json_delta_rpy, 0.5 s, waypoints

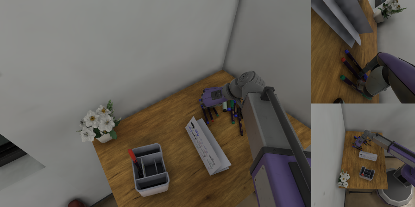R 204 -692 16, 6 -43 -90, 97 25 -6, 0, tips 16 35 121, 20 59 122, 6 37 87, -8 31 78, -18 32 70. Camera 259 -147 638, 22 -63 -75, -97 -24 -8

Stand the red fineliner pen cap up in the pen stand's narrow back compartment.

{"arm": {"position": {"x": 8.4, "y": -24.7, "z": -3.0}, "rotation": {"roll": 0.2, "pitch": -0.7, "yaw": 0.0}, "grip": 0.05, "thumb": {"thumb_x": -0.6, "thumb_y": -2.0, "thumb_z": 0.5}, "index": {"index_x": -6.1, "index_y": 7.1, "index_z": 0.5}, "middle": {"middle_x": 0.0, "middle_y": -0.1, "middle_z": 0.0}, "ring": {"ring_x": 0.0, "ring_y": -0.1, "ring_z": -0.2}, "little": {"little_x": 0.6, "little_y": 0.3, "little_z": 0.3}}}
